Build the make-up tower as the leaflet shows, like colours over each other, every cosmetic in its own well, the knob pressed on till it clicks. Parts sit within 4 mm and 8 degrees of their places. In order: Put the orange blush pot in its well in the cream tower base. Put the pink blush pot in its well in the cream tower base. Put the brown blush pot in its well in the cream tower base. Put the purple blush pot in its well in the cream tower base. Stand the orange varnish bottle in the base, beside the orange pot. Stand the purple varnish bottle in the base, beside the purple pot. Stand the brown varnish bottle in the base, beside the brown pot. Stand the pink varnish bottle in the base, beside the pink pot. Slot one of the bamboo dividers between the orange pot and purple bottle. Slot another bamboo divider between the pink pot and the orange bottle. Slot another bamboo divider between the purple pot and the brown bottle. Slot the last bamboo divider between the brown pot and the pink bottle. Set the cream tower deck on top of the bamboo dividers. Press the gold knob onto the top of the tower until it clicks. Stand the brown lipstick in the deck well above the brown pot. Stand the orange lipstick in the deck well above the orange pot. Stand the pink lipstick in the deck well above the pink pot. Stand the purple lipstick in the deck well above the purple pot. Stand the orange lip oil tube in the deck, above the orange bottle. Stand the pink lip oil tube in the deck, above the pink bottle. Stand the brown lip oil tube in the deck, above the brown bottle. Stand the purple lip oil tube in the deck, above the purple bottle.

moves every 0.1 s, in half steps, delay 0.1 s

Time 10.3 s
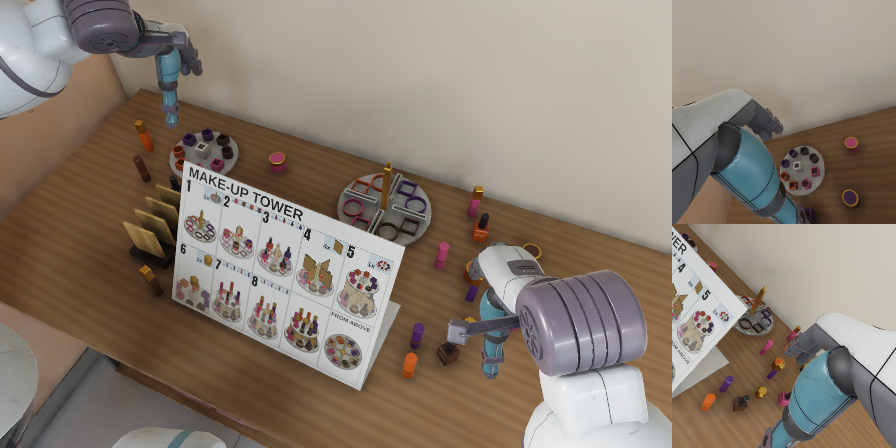C553 R548659330500600500510500600119t521486652i530630654m506630655e565681222 L428647437500600500491500400119t522514652i530370654m506370654e319632386

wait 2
L500502500
R500502500e498496492 Le498496501
Re495490489 Le496492498
Re494488487 L500500500e496488498
Re494488487 Le496490498
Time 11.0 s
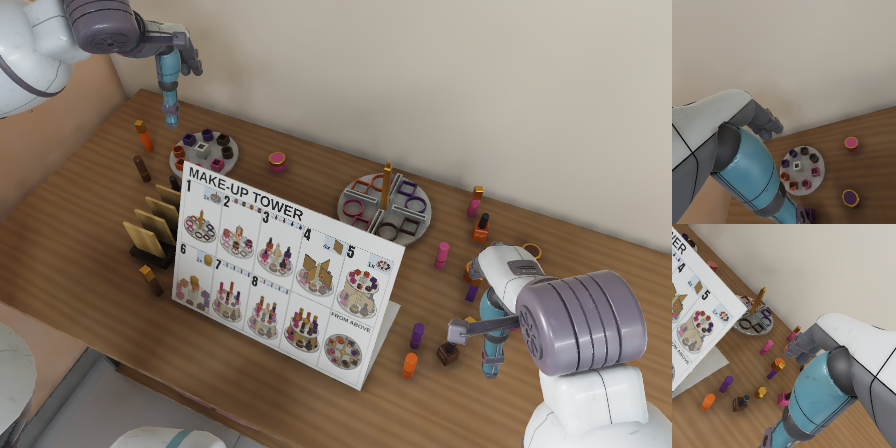C553 R548660330500600500510500600119t521486652i530630654m506630655e564679221 L428647437500600500491500400119t522514652i530370654m506370654e319630386

Re492484484 Le495488496
Re491482482 Le495486496
Re490480480 L500500500e493482497
Re489480478 Le492482495
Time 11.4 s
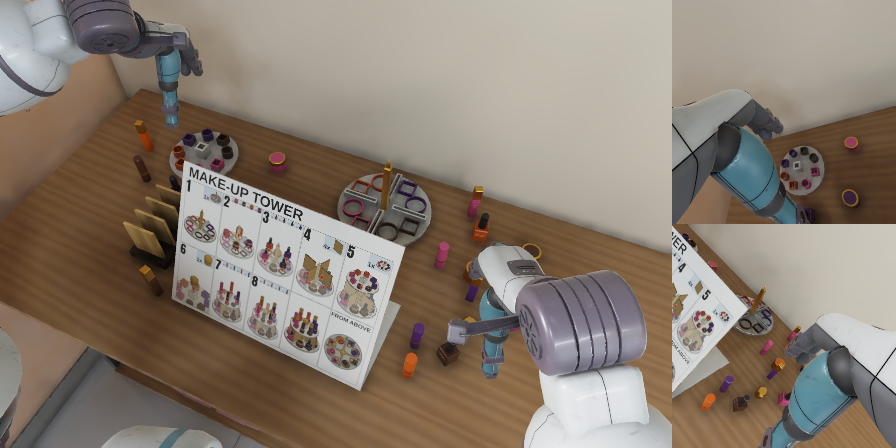C553 R548660330500600500510500600119t521486652i530630654m506630655e563676217 L428647437500600500491500400119t522514652i530370654m506370654e318627385

Re489478478 Le492480495
Re488476477 Le492480495
R500502500e488476477 Le492478495
Re489476478 Le494478494
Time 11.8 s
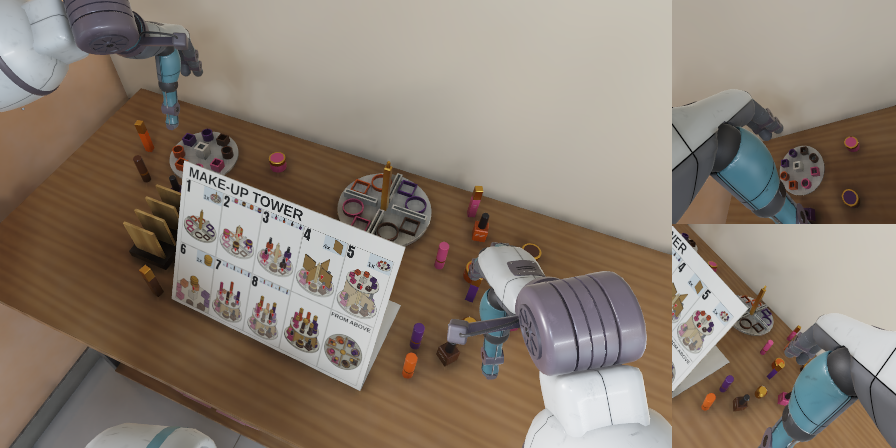C553 R548660330499600500510500600119t521486652i530630654m506630655e561671213 L428647437500600500491500400119t522514652i530370654m506370654e317623384

Re489480481 L500502500e495482496
Re489478481 Le495480496
R500500500e488474479 Le494478494
Re488472479 Le494476494
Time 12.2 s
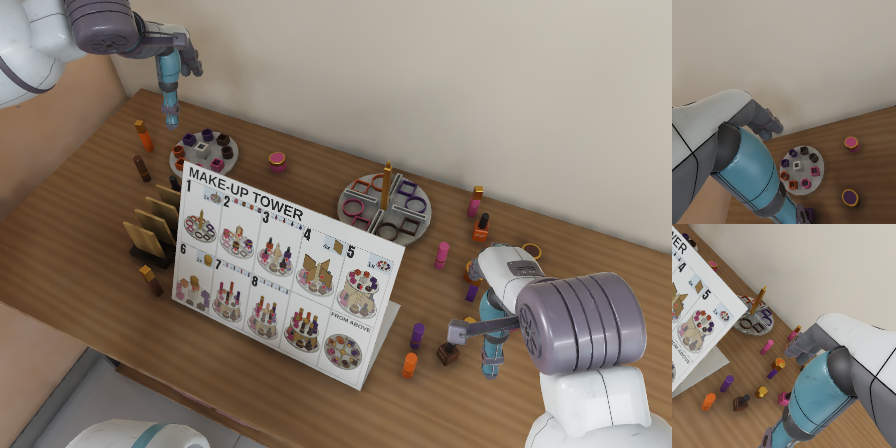C553 R548660330500600500510500600119t521486652i530630654m506630655e558666209 L428647437500600500491500400119t522514652i530370654m506370654e316619383

Re488472479 Le494476494
R502500499e489474481 Le494476494
Re490476483 Le496478493
Re490476483 Le496478493
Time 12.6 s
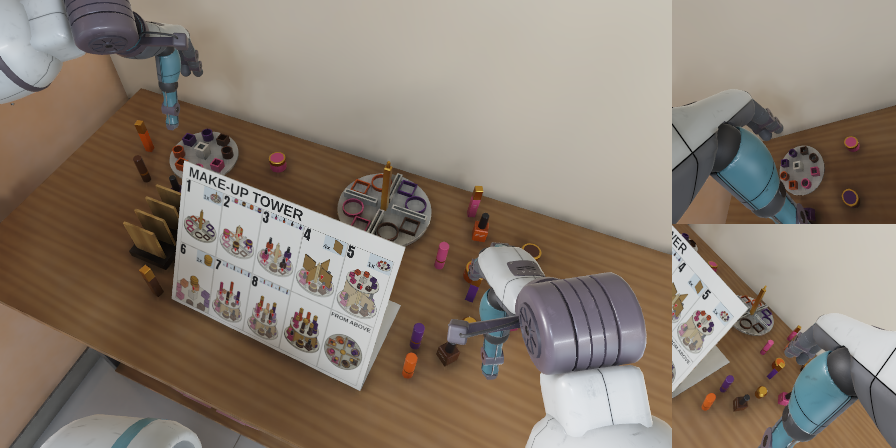C553 R548660330500600500510500600119t521486652i530630654m506630655e556661205 L428648437500600500491500400119t522514652i530370654m506370654e315614382

Re490474483 Le496476493
R499498498e491474485 L499500498e495474491
Re491476485 Le497474490
Re491474485 Le497472490
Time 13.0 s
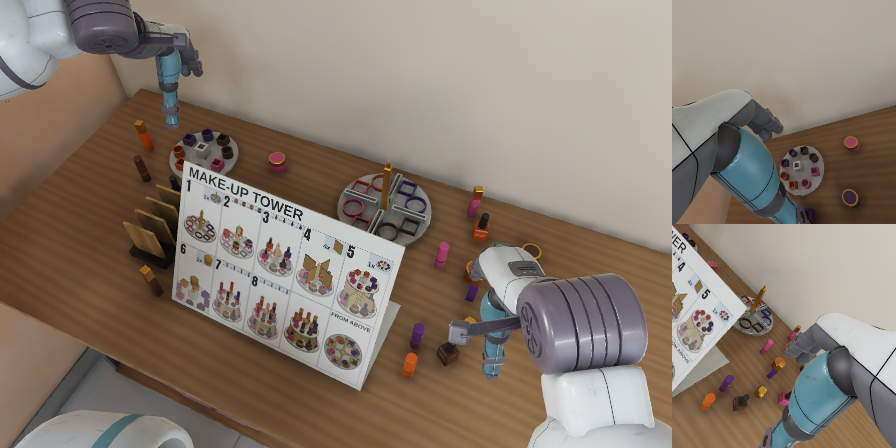C553 R548660330499600500510500600119t521486652i530630654m506630655e554655202 L428647437500600500491500400119t522514652i530370654m506370654e314609381

R500498500e492476486 L498498501e497474490
Re494482490 Le498482492
L500498500
Re498492497 Le501492497
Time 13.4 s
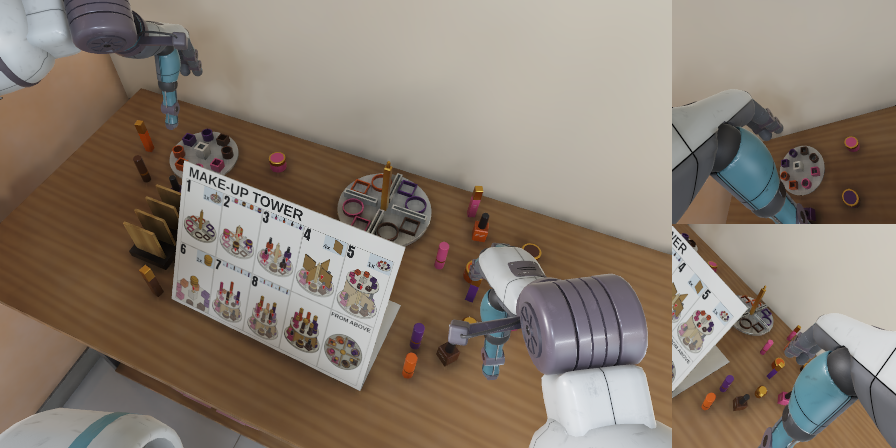C553 R548660329499600500510500600119t521486652i530630654m506630655e553651200 L428647437500600500491500400119t522514652i530370654m506370654e314605379

hold
hold
hold
hold
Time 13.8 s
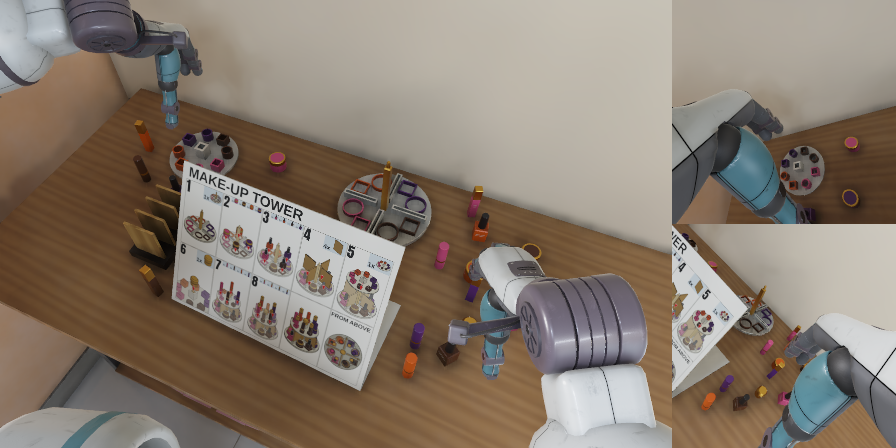C553 R548660329499600500510500600119t521486652i530630654m506630655e553651200 L428648436500600500491500400119t522514652i530370654m506370654e314604379

hold
hold
B500499499
B501495495
B501490490
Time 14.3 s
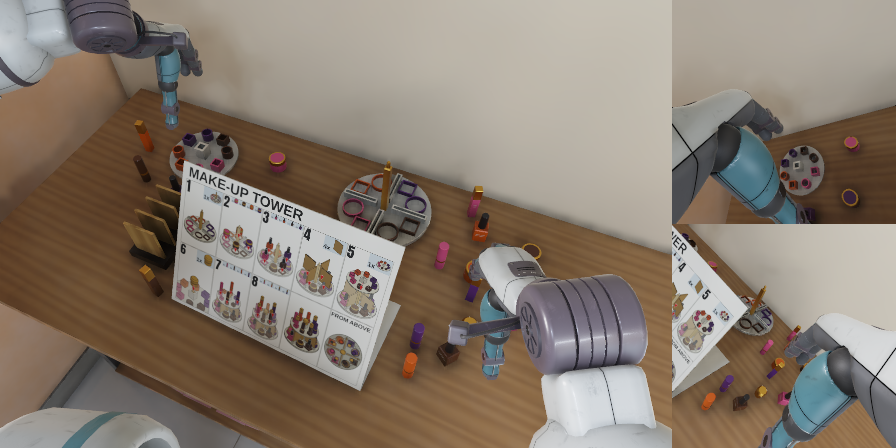C553 R548659329500600500510500599119t521486652i530630654m506630655e553651199 L429647437500600500491500400119t522514652i530370654m506370654e315604379

B502483484
B503478478
B503472473
B503469469
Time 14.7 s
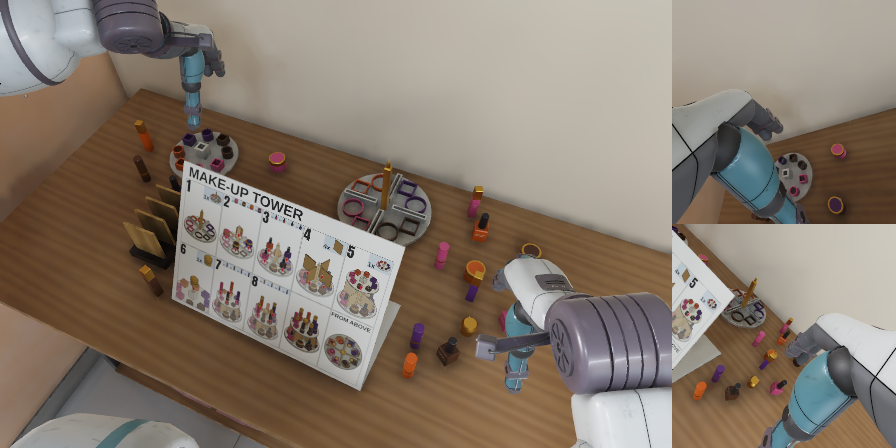C553 R562659320500600500516500599119t521486652i530630654m506630655e559651190 L449647435501600500485500401119t522514652i530370654m506370654e332604384

B504465466
B504463464
B504462463
B504462462
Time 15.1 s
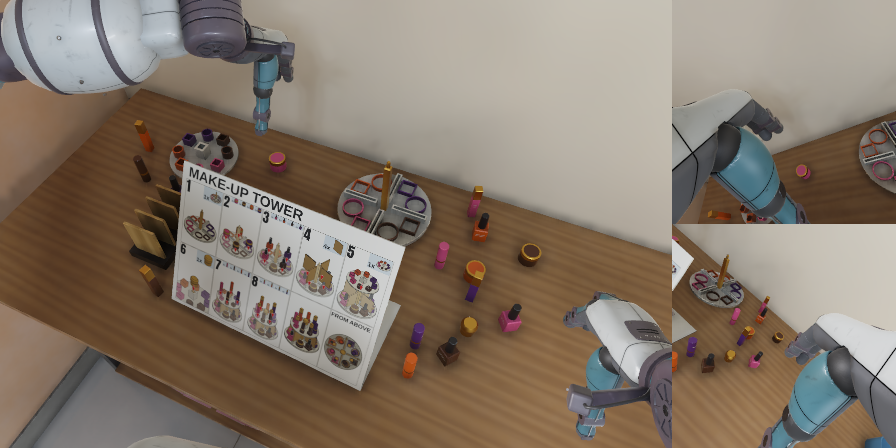C553 R584659304500600500526500597119t521486652i530630654m506630655e568651175 L483647429500600500475500403119t522514652i530370654m506370654e361604390

B504462463
B504464464
B503467467
B503470471
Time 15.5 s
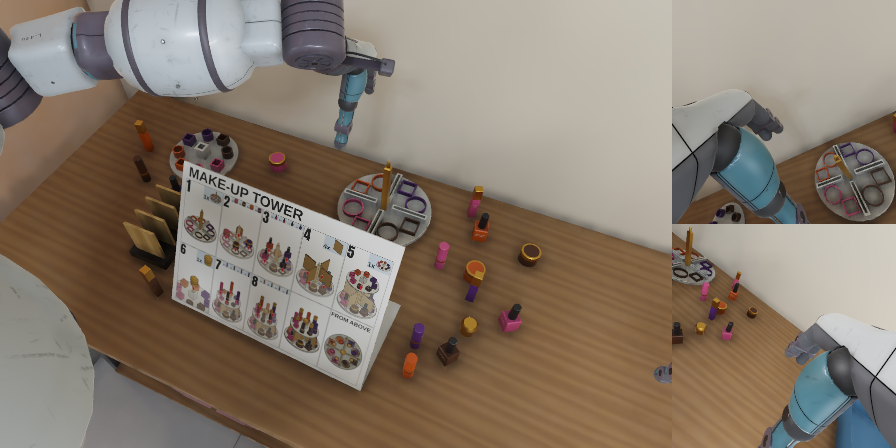C553 R602660287499600501534500594119t521486652i530630654m506630655e575651158 L513647420500600500466500406119t522514652i530370654m506370654e391604393

B503474475
B502480480
B502486485
B501491492
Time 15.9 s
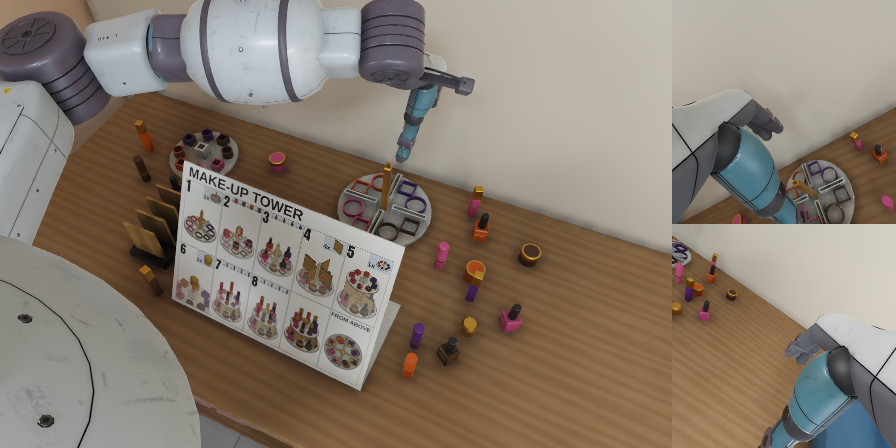C553 R614660273499600501541500591119t521486652i530630654m506630655e578651147 L535647412500600500460500408119t522514652i530370654m506370654e409604393

hold
hold
hold
hold
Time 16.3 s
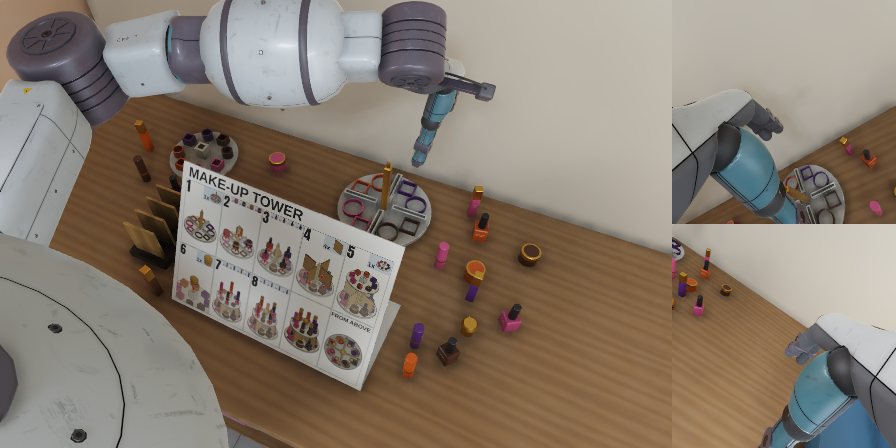C553 R615659271500600500541500591119t521486652i530630654m506630655e578651146 L537647411500600500459500409119t522514652i530370654m506370654e410604393

hold
hold
E505501
E526502
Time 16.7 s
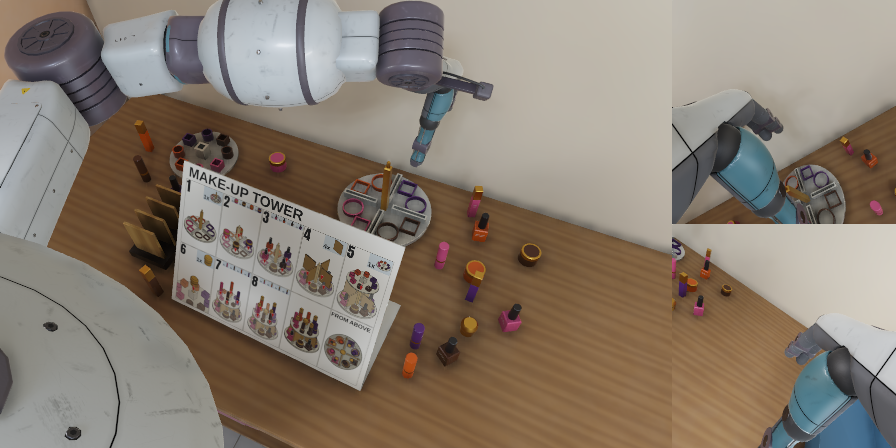C553 R616660271500600500541500591119t521486652i530630654m506630655e578651146 L537647411500600500459500409119t522514652i530370654m506370654e410604393

E559505
E593508
E615511
E618511
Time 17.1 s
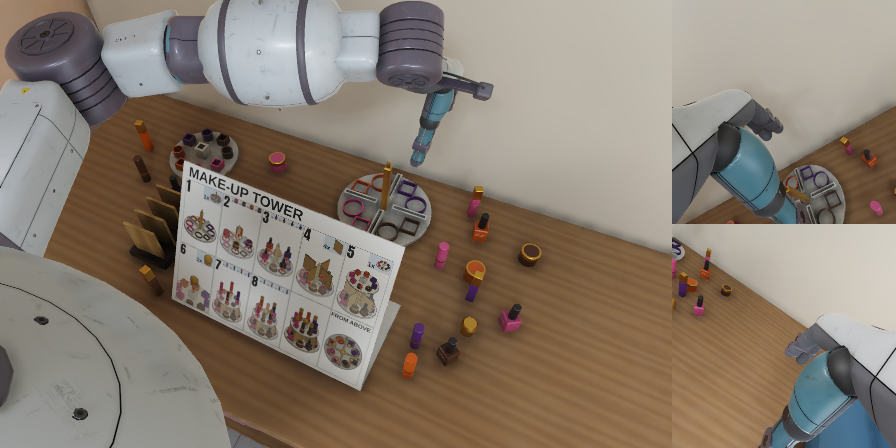C553 R616659271500600500541500591119t521486652i530630654m506630655e578651146 L537647411500600500459500409119t522514652i530370654m506370654e410604393

E601510
E567506
hold
hold
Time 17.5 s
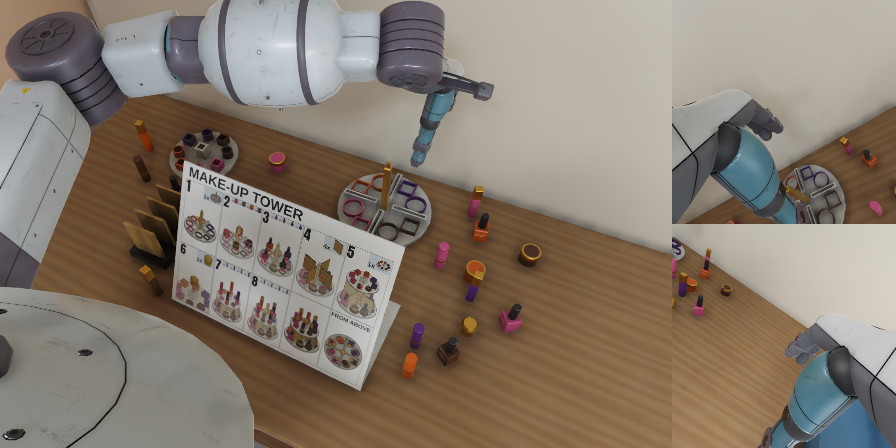C553 R616659271500600500541500591119t521486652i530630654m506630655e578651146 L537647411500600500459500409119t522514652i530370654m506370654e410604393

hold
hold
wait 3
Li499500500m500506500
Li496500500m500535495
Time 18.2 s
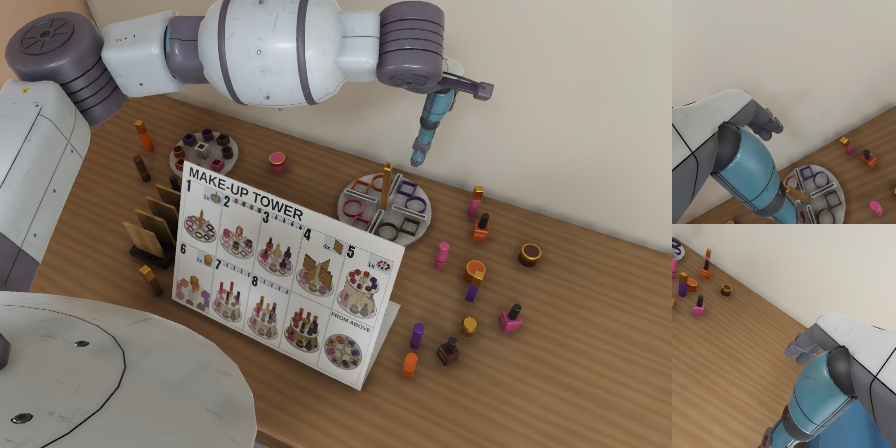C553 R616659271500600500541500591119t521486652i530630654m506630655e578651146 L537647411500600500459500409119t522514652i530370654m506371654e410604393

Li494500499m501564471
Li493500499m502563449
Lm503538447
Lm502513467
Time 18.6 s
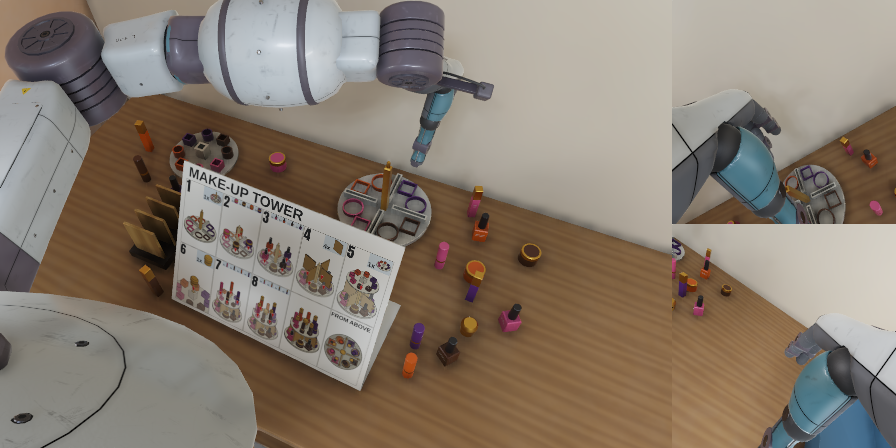C553 R616659271500600500541500591119t521486652i530630654m506630655e578651146 L537647411500600500459500409087t522514652i522371653m508442607e410604393

hold
Lm500501496
hold
hold
Ri498500500m500484500
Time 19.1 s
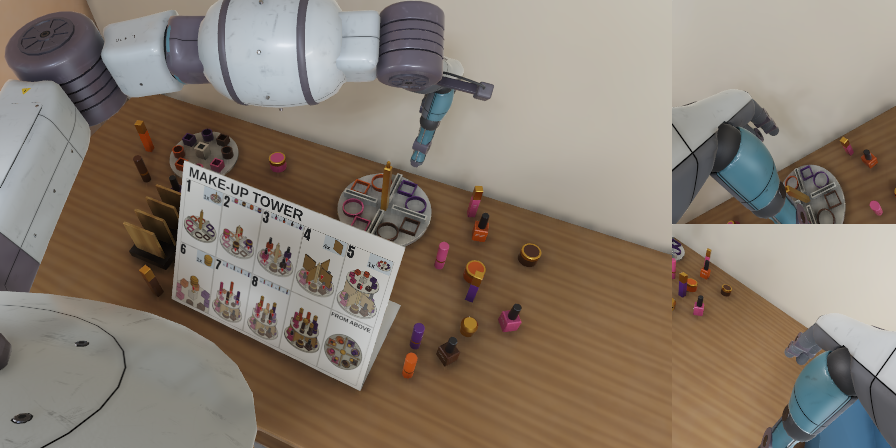C553 R616659271500600500541500591119t521486652i530630654m506630655e578651146 L537647411500600500459500409085t522514652i522370653m509446593e410604393

Ri495500500m500452488
Ri493500499m502431459
Ri494500499m503444442
Rm503473453
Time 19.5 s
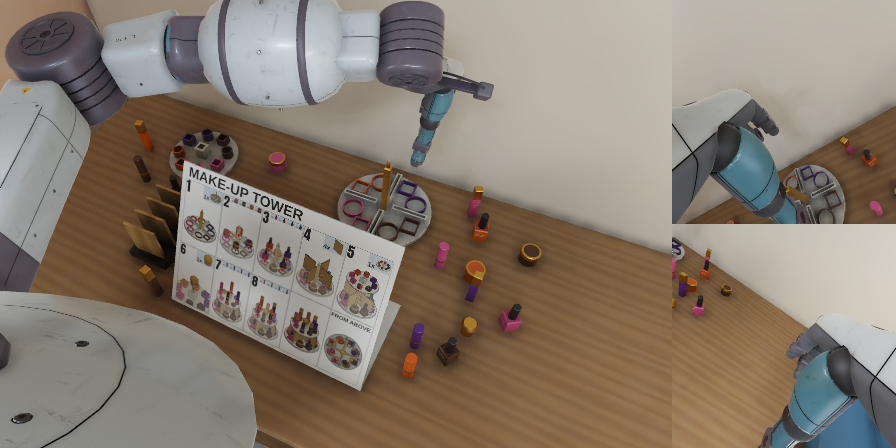C553 R616659271500600500541500591092t521486652i524629653m506568629e578651146 L537647411500600500459500409085t522514652i522370653m508446593e410604393

hold
Rm500499493
hold
Ri500498501 Li500503501
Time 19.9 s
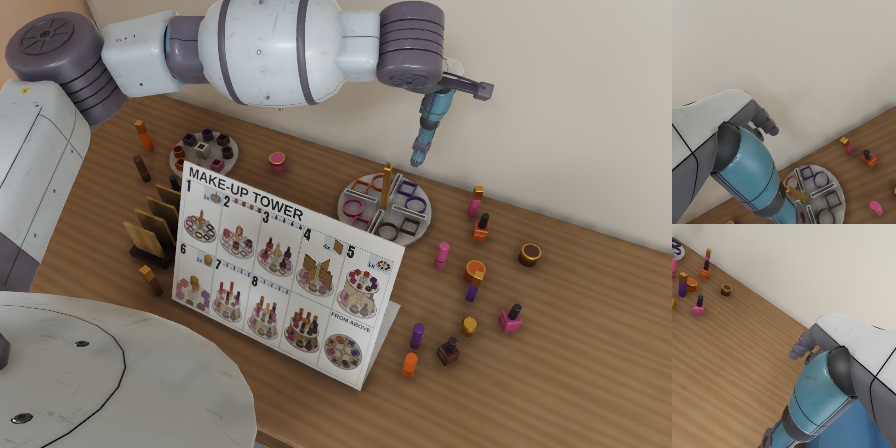C553 R616659271500600500541500591085t521486652i522629653m508554593e578651146 L537647411500600500459500409085t522514652i522370653m508446593e410604393

R499510506502500500500t500503501i499489502 L491508506500504500500t500496501i500511502
R499526516505502497500t500507502i500486502 L477518517500508500500t500493502i500514502
R501550533511504496500t500510501i500485501 L456534534500516500500t500490501i500514501
R500570547517506492500t500511501i500489500 L439546548500524498500t500489500i500511500
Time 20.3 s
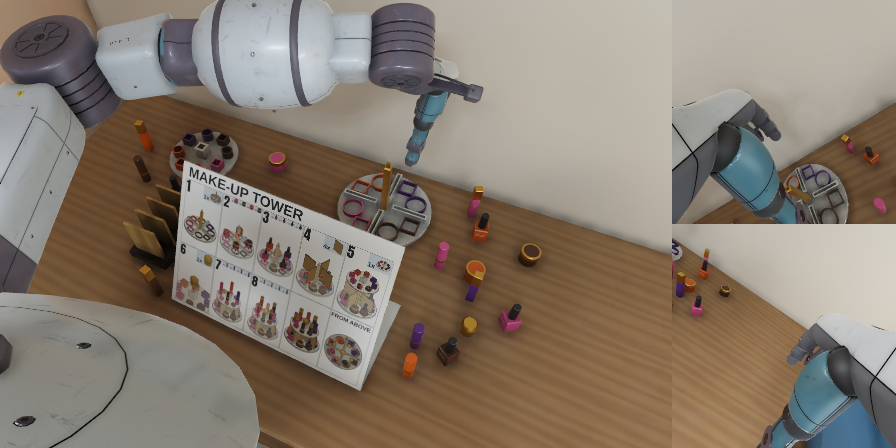C553 R616666276502600506543494590068t522495654i522613655m508554593e577653146 L531652415500600500452500412069t522505654i522386655m508446593e405607393

R498586558519508492500t500510500i500490500 L427558559500530498500t500489500i500511500e399536495
R495590564521510492500t500510500i500489500 L421562560500532498500t500490500i500511500e400534491
R493586571519510492500t500510500i500489500 L421560560500532498500t500490500i500511500e403534486
R488580576517510492500t500510500i500496500 L421562560500530498500t500489500i500505500e413538484
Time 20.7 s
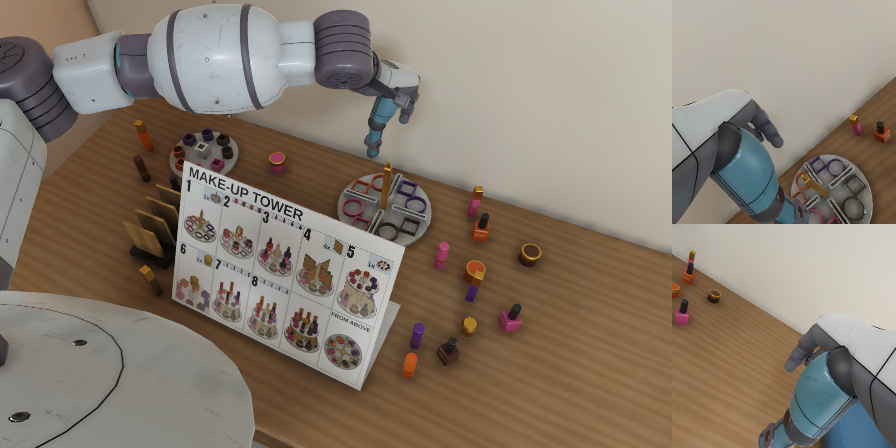C553 R616682288507598516548483586052t522506654i522601655m508554593e575659147 L517662426500600500436501423051t522494653i522399655m508446593e385614392

R480568586515512493500t500509500i500496500 L421560562500530498500t500490500i500504500e416534481
R471560592511514496500t500509500 L421564562500532498500t500501500i500501500e426532481
R465542593505514497500t500501500i500495500 L425558559499530496500t500494500i501511499m500500498e437528481
R464526589500512498500t500511499i501485498m500500497 L432554555500526498500t499500500i500501500m500500499
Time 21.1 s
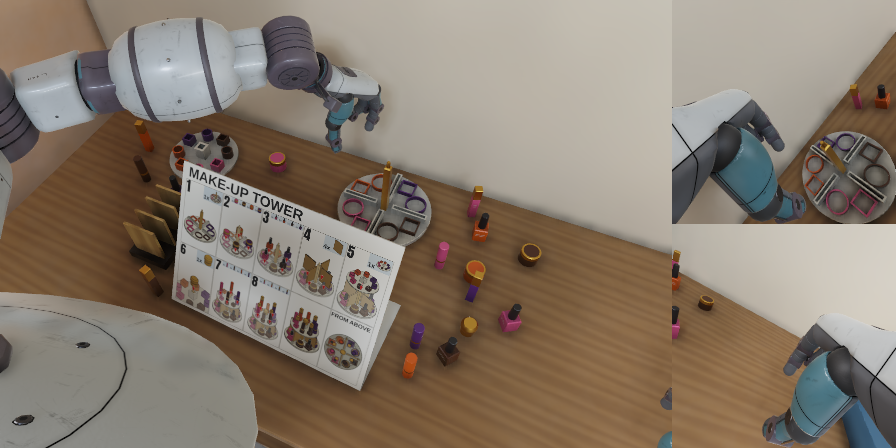C553 R611694306511597521555476580040t522515654i522597655m508554593e582665159 L502675438501600500421501439042t522488654i522404654m509446593e370620388

R464516581498512498500t500500499i499500500m500501500e573488585 L441548547500524498500t499496500m500500501
R469510568498510500500t500503500i500504500m500500501e566482578 L449542539500520498500t500497499i499499500m500500501
R473502555496508501500e552488573 L458534533500516498500t500496500i499498500
R474498549496508501500i500503500e542498571 L462530531500514500500
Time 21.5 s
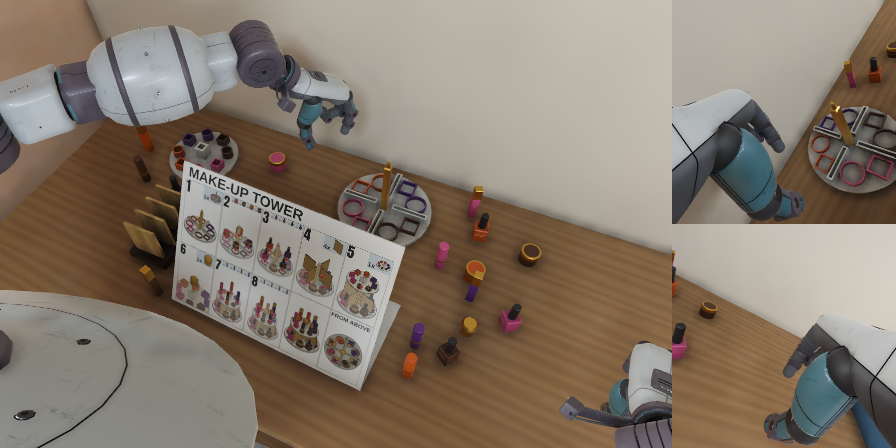C553 R604696320513597518560478577037t522518653i522596655m508554593e595663175 L491684446502600500413502451037t521482653i521405654m509446593e364625385

R475496548496508501500e532512575 L463526528502516500500i500498500
R476498550494508501500e513546579 L461532529500516500500
R474496552494508501500e490582588 L460532531500516498500
R472496553494508501500e473598596 L460530533500516498500
